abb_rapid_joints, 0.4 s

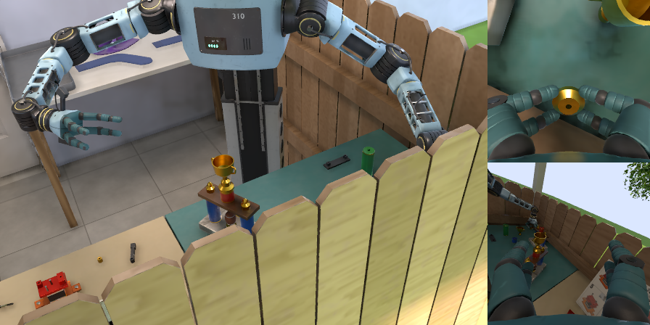R joints 66 65 -74 76 -10 70 153, 541 -226 389, 16 98 -7, 93 -12 35, 112, tips 19 -66 131, 19 66 131, -19 66 131, -19 -66 131. L joints -15 56 11 77 59 -77 -34, 333 580 46, 0 1 -100, -96 28 0, 23, tips 19 19 108, 19 -20 108, -19 -20 108, -19 19 108. Torso joints 791. Base. Camera 1397 372 1035, -75 -21 -62, -21 97 -8
T_ROB_R: MoveAbsJ [66.4,64.6,-74.0,76.2,-9.8,69.9,152.8], vmax, fine, tool0;
T_ROB_R: g_MoveTo 111.7;
T_ROB_R: Set_thumb [18.6,-65.9,131.2];
T_ROB_R: Set_index [18.6,65.7,131.2];
T_ROB_R: Set_middle [-18.6,65.7,131.2];
T_ROB_R: Set_ring [-18.6,-65.7,131.2];
T_ROB_L: MoveAbsJ [-15.3,56.2,11.3,76.8,58.9,-76.8,-33.9], vmax, fine, tool0;
T_ROB_L: g_MoveTo 22.7;
T_ROB_L: Set_thumb [18.6,19.3,108.3];
T_ROB_L: Set_index [18.6,-19.6,108.0];
T_ROB_L: Set_middle [-18.6,-19.5,108.3];
T_ROB_L: Set_ring [-18.6,19.3,108.0];
Set_torso [790.9];
Set_base [0.0,0.0,0.0];

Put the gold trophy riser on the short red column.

T_ROB_L: MoveAbsJ [-19.5,62.8,18.5,94.5,63.9,-88.5,-32.9], vmax, fine, tool0;
T_ROB_L: g_MoveTo 19.9;
T_ROB_L: Set_thumb [18.6,18.4,107.9];
T_ROB_L: Set_index [18.6,-17.3,107.0];
T_ROB_L: Set_middle [-18.6,-18.3,107.9];
T_ROB_L: Set_ring [-18.6,16.9,106.9];
Set_base [-0.2,0.0,0.0];
